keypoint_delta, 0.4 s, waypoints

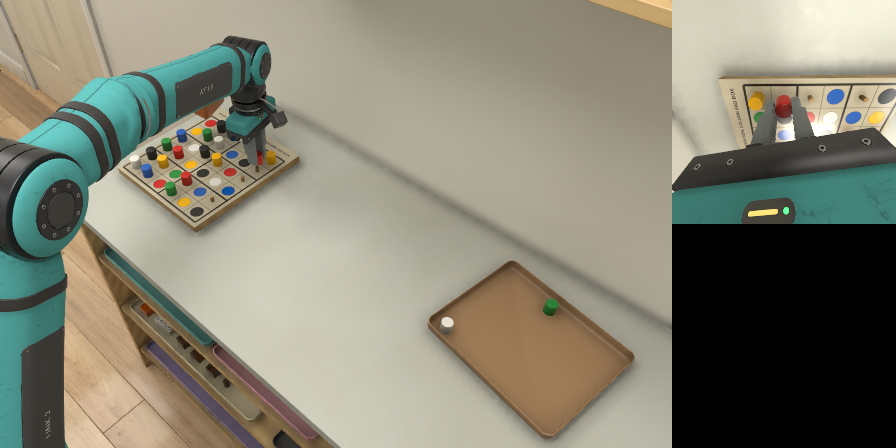R -170 815 969, 1 100 -1, -49 0 -87, 21. Camera 886, 0 73 69, 100 0 0

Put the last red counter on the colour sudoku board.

R494503504495501493504501507
